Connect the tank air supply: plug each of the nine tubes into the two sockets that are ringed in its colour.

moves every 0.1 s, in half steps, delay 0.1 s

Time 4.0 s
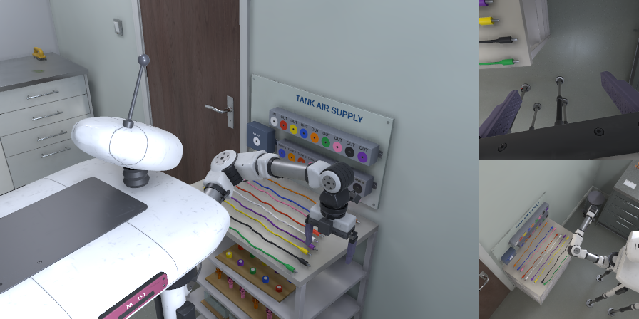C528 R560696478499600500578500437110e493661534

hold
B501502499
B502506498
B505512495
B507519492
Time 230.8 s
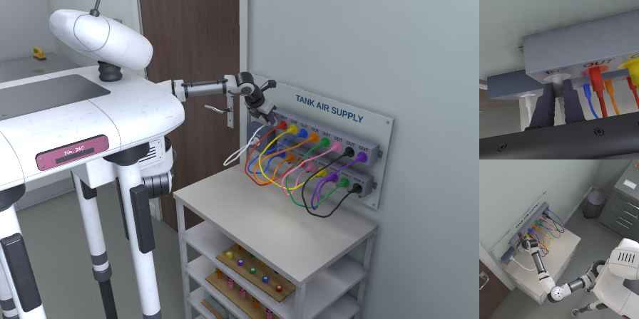C528 R531668635544579542568500427013e417629590

R498500496500500500500
hold
hold
R495492497
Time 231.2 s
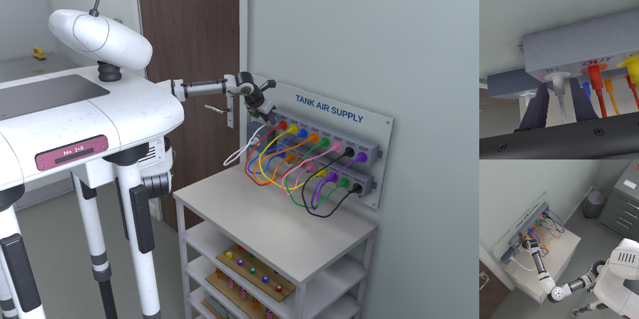C528 R530668635544579542569500427030e417629590

R485474486
R472456474e471474482
R457446460e457466474
R444440450e445474471
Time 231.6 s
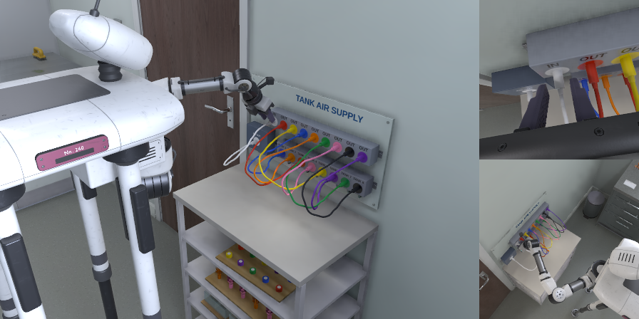C528 R527663632544579542569500427030e414627588

R436442443e441502478
R436448443e442512479
R439454447e447500472
R444460450e451488468
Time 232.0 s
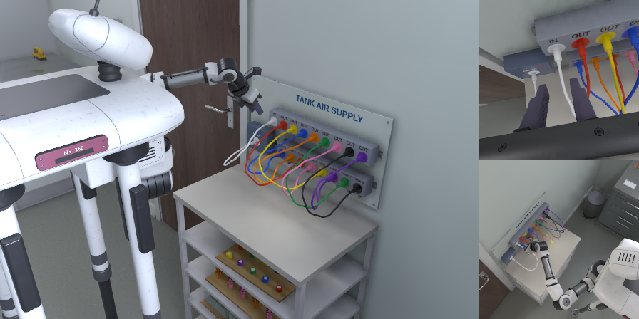C528 R513650619544579542569500427030e399624581

R450464456e456490471
R459470464e465494477
R466476470e468496479
R473482475e478496482
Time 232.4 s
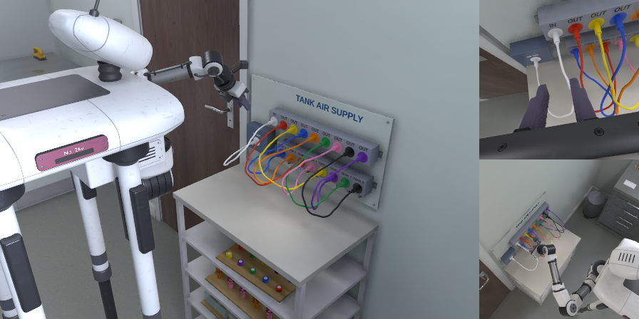C528 R504643611544579542569500427030e392623577

R479486480e484498488
R487490490e491498492
R495496497
hold
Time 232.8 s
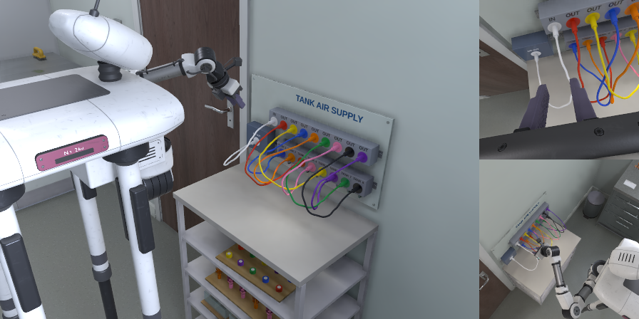C528 R499640607544579542569500427030e388622574

hold
hold
hold
hold
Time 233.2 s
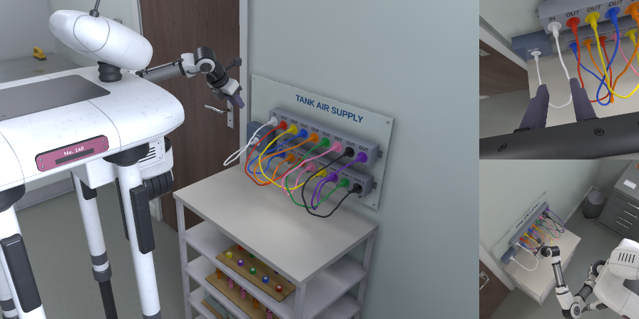C528 R499640607544579542569500427030e388622574

hold
hold
hold
hold
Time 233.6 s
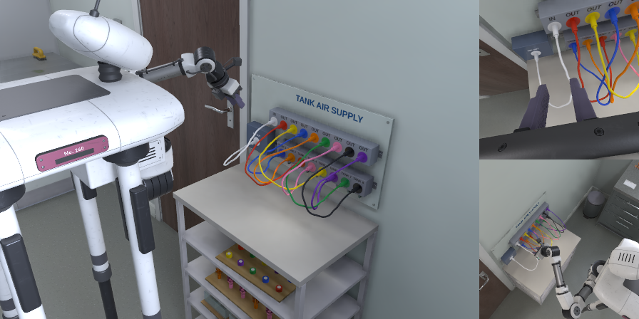C528 R499640607544579542569500427030e388622574

done
